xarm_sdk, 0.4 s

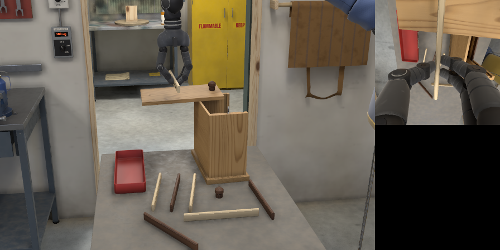R 846 -148 366, -2 2 -100, -97 -23 2, 4, tips 0 -14 176, 15 13 178, -15 13 178. Base. Camera 668 1509 797, 8 -94 -34, -100 -8 -1
arm.set_servo_cartesian([845.6, -148.2, 366.5, 179.0, 1.3, -76.5])
arm.set_gripper_position(25)
arm.move_thumb(0.0, -13.7, 176.4)
arm.move_index(15.2, 13.2, 178.3)
arm.move_middle(-15.2, 13.3, 178.5)
base.move(0.0, 0.0, 0.0)

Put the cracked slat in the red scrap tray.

arm.set_servo_cartesian([941.1, -123.7, 333.1, 180.1, 0.8, -77.7])
arm.set_gripper_position(0)
arm.move_thumb(0.0, 1.0, 169.7)
arm.move_index(15.2, 0.4, 173.3)
arm.move_middle(-15.2, 0.5, 173.5)
base.move(0.1, 0.1, 0.0)
